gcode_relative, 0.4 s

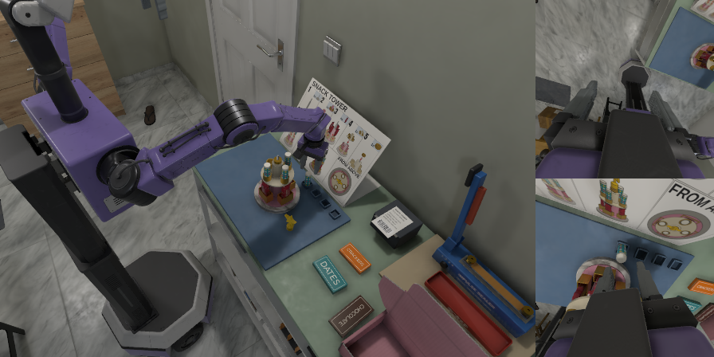R 616 -353 127, -1 0 -100, 33 -94 0, 42. L 444 226 543, 0 0 -100, 0 -100 0, 94. Base. Camera -56 -882 1056, 43 48 -76, 74 -67 0

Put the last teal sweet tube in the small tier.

T1 G91 G1 X2.0 Y1.8 Z-10.8 A0.0 B-0.1 C0.3 S42.3
